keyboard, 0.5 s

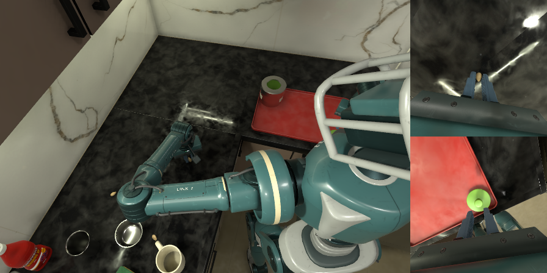R 479 836 554, 0 100 0, 84 0 -54, 24. L -126 913 480, 1 100 1, -95 1 -30, 15. Base. Camera 927, -6 84 54, 100 7 0

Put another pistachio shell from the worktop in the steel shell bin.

L> d90 w27 e1
